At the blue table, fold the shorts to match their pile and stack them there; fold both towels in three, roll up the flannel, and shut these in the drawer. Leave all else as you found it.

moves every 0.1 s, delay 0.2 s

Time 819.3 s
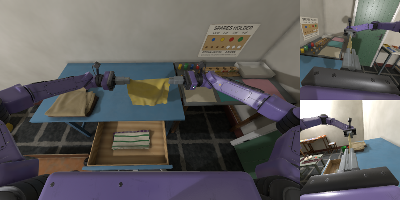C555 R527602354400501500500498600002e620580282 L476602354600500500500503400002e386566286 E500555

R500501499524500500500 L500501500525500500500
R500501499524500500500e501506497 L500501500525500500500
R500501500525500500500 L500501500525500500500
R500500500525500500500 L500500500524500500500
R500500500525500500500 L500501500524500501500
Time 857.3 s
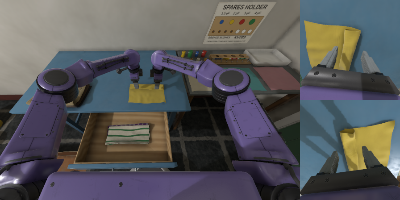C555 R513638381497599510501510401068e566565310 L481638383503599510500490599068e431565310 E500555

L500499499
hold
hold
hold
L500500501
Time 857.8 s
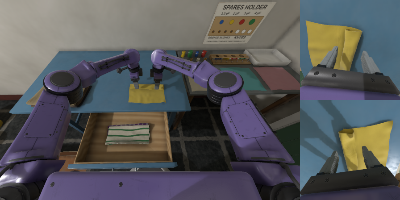C555 R513639381497600507501507400068e562568310 L481639383504600507500493600068e433567310 E500555

R501500500
hold
hold
R500506500 L500506500
R500511501 L500512500500500501500
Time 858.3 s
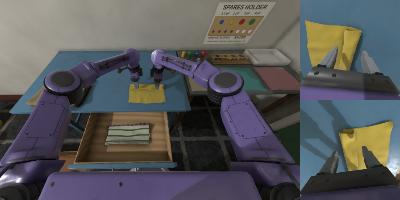C555 R514639381497600507501507400068e563568310 L481639383504600507500493600068e434567310 E500555

R500516501 L500516499
R500517501500501500497 L500517500
R499517501 L500516500
R499516500 L500516499
R499511500 L500511499
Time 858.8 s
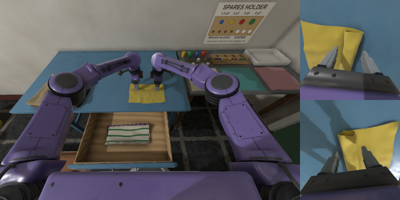C555 R514644382497600507500507400065e561570310 L481644383503600507500493600068e435569310 E500555

hold
hold
R500500500500500501494 L500500500499500500492
hold
hold
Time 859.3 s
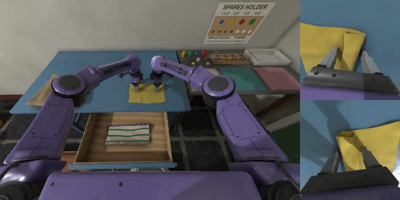C555 R513647382497600507500507400065e560572310 L481647383503600507500493600065e435571311 E500555

hold
hold
R500500500500500500493 L500500500501500500493
R501500501 L500500501
hold
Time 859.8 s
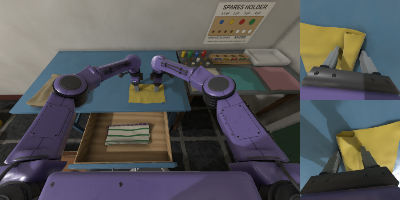C555 R513647382496600507500507400052e560572310 L481648383503600506500494600053e436571311 E500555

hold
hold
R499500500500500500494 L500500500500500500493
hold
R500501500500500499496 L500500500500500500497
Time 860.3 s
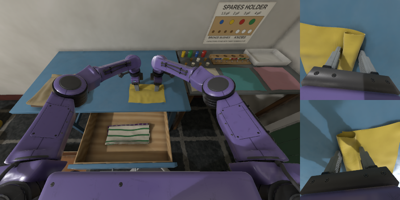C555 R514648382496600507500507400046e560573310 L481648384503600507500493600046e436571311 E500555

R500500501501500500500 L500500501
R500500501501500500496 L500500501501500500494
R500500502502500500500 L500500502
R500500502502500500494 L500500501502500500497
R500500502502500500500 L500500502502500500500
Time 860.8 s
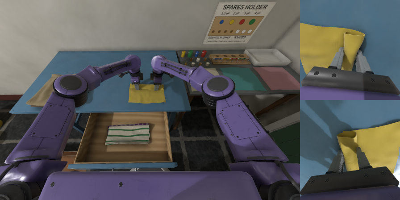C555 R513648383496600508500508400038e560573310 L481648384503600508500492600037e436572311 E500555

R500499502502500500497e504502500 L500500501502500500496e495501500
R500500502502500500500 L500499502502500500500
R500500502502500500496 L500499501502500500496
R500500502502500500500 L500500502502500500500
R500499502502500500497 L500500501502500500496
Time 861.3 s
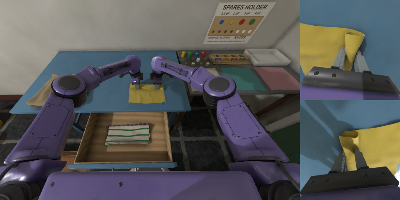C555 R513648384496599510500510401025e561573310 L481648385503599510500490599026e435572311 E500555

R500500502502500500500 L500500502502500500500
R500500502502500500500 L500500501502500500500
hold
hold
L500499500
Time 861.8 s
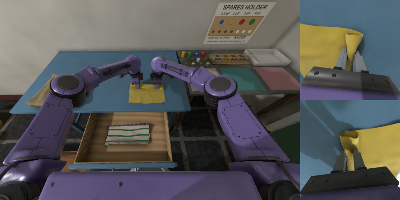C555 R513648384496599513500513401023e562573310 L481648385503599513500487599022e434571311 E500555

hold
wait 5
R500499498499500500500 L500499498500500500503
R500498496498500500500 L500498497499500500500
R500498495 L500497496
R499498495497500500500 L500497495498500500500
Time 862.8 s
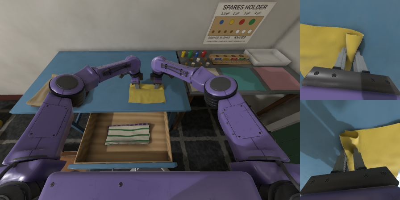C555 R513648384496599513500513401022e562573310 L481648385503599513500487599025e434571311 E500555

R500498495 L500497495
R500498495497500500503 L500497494498499500505
R500499494497499500500 L500498493498499500500
R500499493 L500498491498500500503
R500500493498500500500 L500499491498500500500
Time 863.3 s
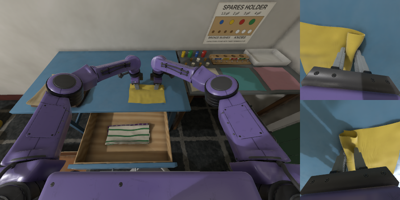C555 R513647382497599510500510400026e562572310 L481646383503599511500489599030e433570310 E500555

R500500493498500500503 L500499491498500500503
R500500493 L501499491498500500500
R500500492498500500500 L501499491498500500505
R500500492 L500500490498500500500
R500500491498500500505 L500500490498500500503
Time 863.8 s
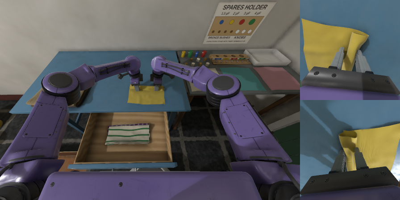C555 R513647379496600506501506400029e563571310 L481646379503600508499492600041e431568310 E500555

R500500491 L500500490
R500500491499500500503 L500500490499500500504
R501500492499500500500 L500500490499500500500
R500499492 L500500490e494500500
hold
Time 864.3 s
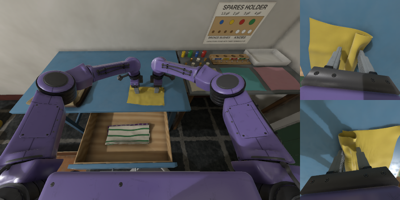C555 R513647376496600505500505400037e566570310 L481646375503600506499494600048e428567310 E500555

R500500497
L500500499
hold
hold
R500495501501500500494
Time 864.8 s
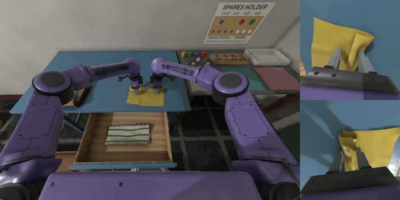C555 R513647374496600504500504400037e567569310 L481646373503600506499494600048e427566309 E500555

R500490502503500500488
R500486503505500500500 L500500500499500500500
R500486502505500500494
R500490503505500500500
R500494504505500500492 L500499500500501500500
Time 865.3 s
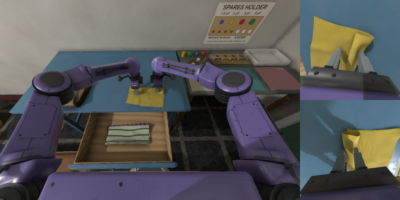C555 R513644375496600508501508400019e569567310 L481646373503600505499495600048e427566309 E500555

R500498504505500500495
R500499504504500500500
R499503503503500500500
R500505502
R500507501e500507501
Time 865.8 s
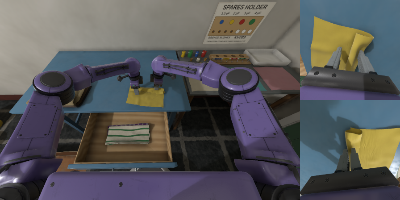C555 R513642376496599514501514401011e570564309 L481646373503600505500495600048e427566309 E500555

R500507501
R500508501
R500507501
hold
hold
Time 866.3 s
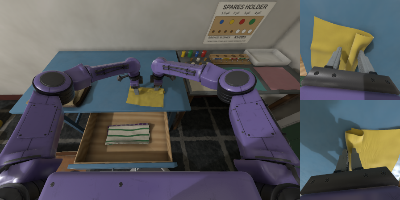C555 R513644377497599515500515401014e570566310 L481646373503600505500495600048e427566309 E500555

hold
hold
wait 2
R500502500503501500500 L500501499
R500503500506501500500 L499501498500499500500
R500503498 L499501497
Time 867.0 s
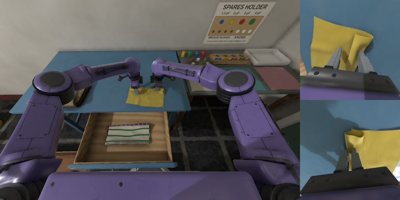C555 R513645377497599515501515401014e570566310 L481646373503600505500495600048e427566309 E500555

R500501496 L500500495
R499500494 L500500494
R500500494 L500500494
R500500494 L500500494
R500500494 L500500494
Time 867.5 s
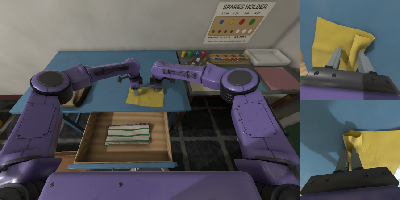C555 R513646376497598521500521402014e572565309 L481646371503600505499495600048e426566309 E500555

R500500494 L500500494
R500500494 L500500494
R500500494 L500500494
R500500494 L500500494
R500500494 L500500494
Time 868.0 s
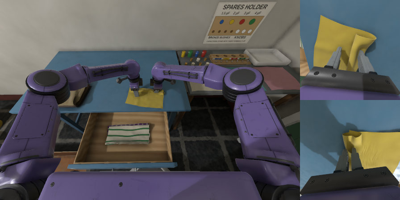C555 R513646373497598521500521402014e573563309 L481646369503600505499495600048e424565309 E500555

R500500494 L500500494
hold
hold
hold
hold
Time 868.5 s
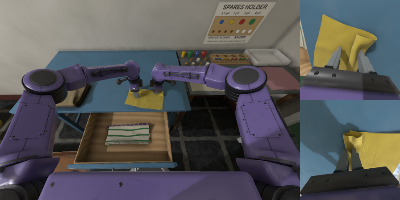C555 R513646371497598521500521402014e574562309 L481646367503600505499495600048e423564308 E500555

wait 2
R501492498499499500508 L500492500
R502484497498499500517e506494498 L499484501501500500503
R503476496e509491497 L499477501
R503476495497500501505 L498476501500500499500
R504480497495504505500 L497481501498496495500
R505486499493509509505 L495485503496491491503
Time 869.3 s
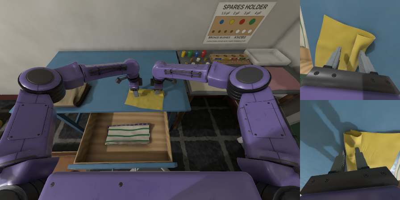C555 R514643370496598519500519402031e576561308 L481642367503600506499494600051e422561308 E500555

R506490501492512512500 L493489503495487488500
R506491501491513513505 L493490503495486487500e481506495
R507490501491513514500 L493490503495486487500
R507490501491513514505 L493490503495486487503
R507489502491513514500 L494490504495486487500
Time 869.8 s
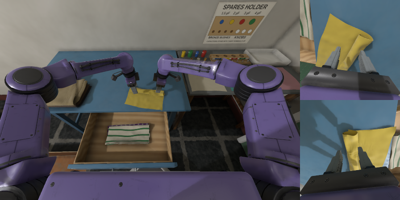C555 R516636370486598511487509401046e581560307 L479635368515599502487500599054e417560306 E500555

R507489502491513514505 L493490504495486487500
R507489502491513514500 L493490504495486487500
R506489502491513514505 L493490504494486487503
R506489502491513513500 L493490503494487487500
R507490502491514513500 L493490504494487488500
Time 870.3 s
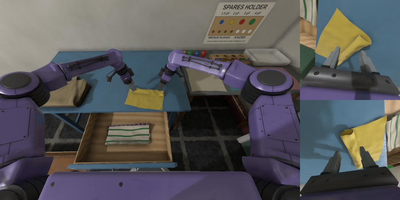C555 R519631370467594503468492405056e588562305 L476631370533594500468511594057e409562303 E500555

R505493501491514511500 L495492503493486490500
R504496500490515509500e510509497 L497495502491486492503
R502499499490515507500e507508498 L498498500490486493500
R502499498489515506503 L498500500489487494500
R501500498489515506500 L498500500489487494500
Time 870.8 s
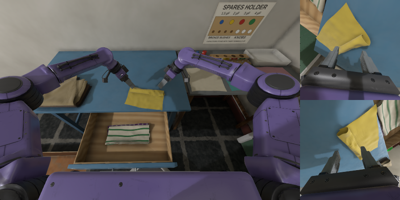C555 R521628371451587499453473416061e594564303 L473628371548588499452527584063e404564301 E500555

R501499498489515506500 L499499500489487494500
R502499499489515506500 L499499500489487494500
R502499499489515506500 L499499501489487494503
R501499499489515507500 L498499501489487494500e497507499
R501499499489515507503 L499499501489487494500
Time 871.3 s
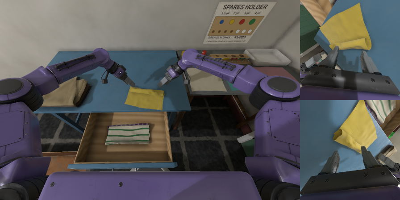C555 R522627370443582497439456434064e597566302 L473627371557582496441544567063e403565300 E500555

R502499499489515507500 L498499501489487494500
R502499498489515506500 L498499501489487494500
R502499499489515506500 L498499501489487494500
R502499499489515506500 L499499501489487494503
R502499500489515506500 L499499501488487494500
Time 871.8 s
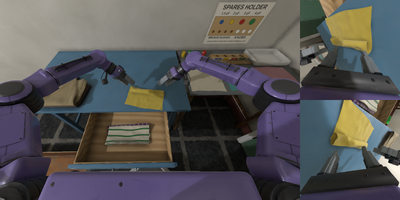C555 R522627370435576498432440457067e600567300 L472627372564576494434559546066e402568300 E500555

R501499499489515506504 L498499501488487494500
R502499500489515506500 L498499501489487494500
R502499500489515507500 L498499501489487495500
R501500499487514506500 L499500501488488496500
R500502499486513505500 L499502501486488497504
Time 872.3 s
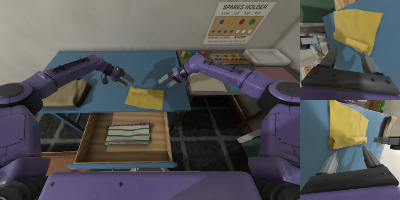C555 R523627370428570502431429484071e603567298 L471627372572569495433571522069e401569299 E500555

R500503499485512504500e502504498 L500503501484489497500
R500503499485513504503 L500504500484489498500
R500503498484513505500 L500503500484490498500
R500502498484513505500 L501503500484490498500
R500503498485512505500 L501503500484489498500
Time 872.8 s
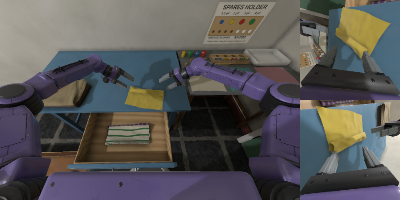C555 R524627369424565503436424512073e605568297 L471627372576565494435576495073e401570299 E500555

R500503499485512504500 L500503501484489498503
R500504499485512504500 L500503501485489498500
R500503499484512504503 L499503501485490497503
R500503499484513504500 L500504500484489497500e502507501
R500503499484513504504 L500504500484489498500e501509501
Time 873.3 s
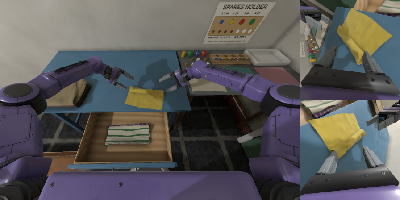C555 R523629369420560503446426540074e605569297 L471629373579561492440573467076e403571301 E500555

R500503499485513504500 L500503501484489498500e502506502
R500503499485512505500 L500502501484490498500
R500503499485512505500 L500503501484490498500
R500504499485512505500 L500503501484490498503
R500503500485513504500 L500504501485489498500
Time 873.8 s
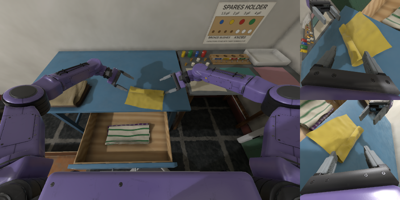C555 R523630369417556505461435566078e606570296 L471630373582556491450564442077e404573301 E500555

R500503499484512504503 L500503502485489498500
R499503499484512504500 L501503501484489498500
R499504499483511504500 L501503501483490499500
R499505500483511504500e500506501 L502504500482491499500
R499504500482510504500 L502505500482491500500
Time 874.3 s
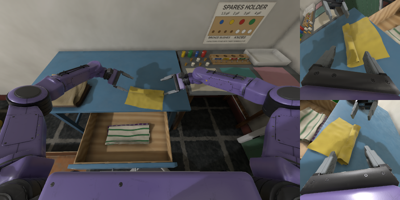C555 R523631368415551508479451584081e607570296 L471632374585552491462549422080e405575302 E500555

R499504500482510504500 L501505500482491500500
R498503500483511504500 L502504500482491500500
R498505499483511504500 L501504500482491499500
R498504499483511504500 L502504500482490499500
R499505499482510504500 L501504500482490499500
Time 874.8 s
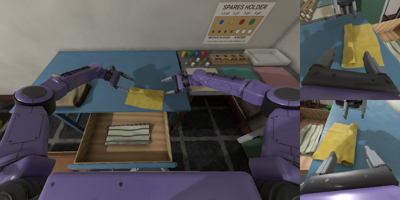C555 R523633368413548509495474596081e606571296 L472634374587549490474526407080e407576303 E500555

R499504499483510504500 L501504501483491500500
R499503500488507503500 L501503501488494500500
L501502500
hold
hold
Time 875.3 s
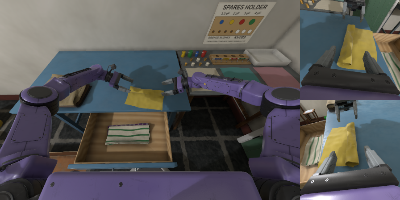C555 R522635368412545510511499599081e606572296 L472635374588545489487502401080e409578304 E500555

hold
hold
R495505500500501500497 L503505501500501500497
R491510501500501500494 L506510502500501500494
R487514501500502500500 L509514503499502500500
R487515502500502500500 L509515503500502500500
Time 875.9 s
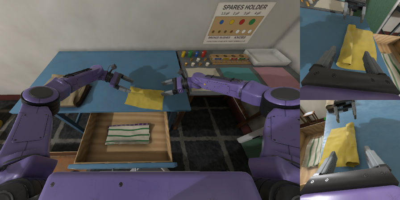C555 R521636368411545511512500599075e606572297 L473636374588545489488500401074e410578304 E500555

R491513501 L507513502
R496511500 L504511501500501500500
R499508500 L501509500
R500508500500500500497 L500509500
R500509500 L500509500
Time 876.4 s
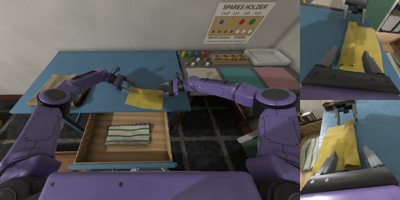C555 R518642369412545513514500599075e603575298 L476642375588545487485500401074e416583306 E500555

R500508500 L500509500
R500505500
hold
R500501500
R500500500501500500494 L500500500500500500492
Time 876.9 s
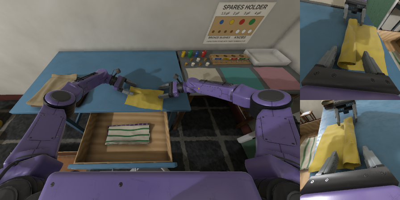C555 R517645369412545512514500599072e602577299 L476645375588545487485500401074e418586306 E500555

hold
R500500501
L500500500
R500500500499500500493 L500500500500500500493
R500500500
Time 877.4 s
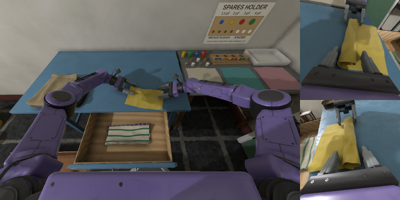C555 R517645369412545513514499599066e602578299 L476645375588545487485500401066e419586306 E500555

L500500501
hold
hold
hold
R500500500501500500494 L500500500500500500493
